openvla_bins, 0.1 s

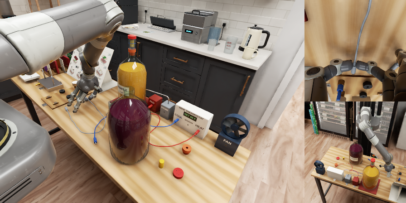R -386 -9 1018, -26 73 64, -61 39 -69, 5, tips 0 -17 157, 30 103 172, 0 11 160, -30 99 175. Base. Camera 610, 6 -83 -56

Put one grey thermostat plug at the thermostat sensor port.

129 123 125 128 128 128 0 128 128 128 128 128 128 128 129 128 128 128 128 128 128 128
